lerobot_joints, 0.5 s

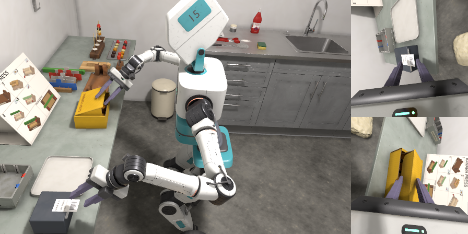R joints 76 45 -71 123 -126 66 -26, 527 -57 956, 62 43 -66, 70 7 71, 45. L joints 135 112 -113 106 -93 68 -93, 444 564 965, 71 -5 -70, -70 -5 -71, 47. Torso joints 284. Base. Camera 171 1138 1750, -2 -81 -59, -100 -3 8
{"right_j1.pos": 76.2, "right_j2.pos": 45.2, "right_j3.pos": -70.9, "right_j4.pos": 123.0, "right_j5.pos": -125.7, "right_j6.pos": 65.9, "right_j7.pos": -25.8, "right_grip.pos": 35, "left_j1.pos": 135.0, "left_j2.pos": 112.2, "left_j3.pos": -113.0, "left_j4.pos": 106.2, "left_j5.pos": -93.4, "left_j6.pos": 67.8, "left_j7.pos": -93.0, "left_grip.pos": 37, "t1.pos": 284.3, "forward.pos": 0.0, "left.pos": 0.0, "turn_left.pos": 0.0}

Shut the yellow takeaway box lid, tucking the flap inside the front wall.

{"right_j1.pos": 81.0, "right_j2.pos": 41.4, "right_j3.pos": -69.7, "right_j4.pos": 114.7, "right_j5.pos": -110.8, "right_j6.pos": 71.9, "right_j7.pos": -31.8, "right_grip.pos": 34, "left_j1.pos": 134.0, "left_j2.pos": 110.1, "left_j3.pos": -116.5, "left_j4.pos": 104.7, "left_j5.pos": -93.6, "left_j6.pos": 63.3, "left_j7.pos": -92.4, "left_grip.pos": 37, "t1.pos": 284.2, "forward.pos": 0.0, "left.pos": 0.0, "turn_left.pos": 0.0}
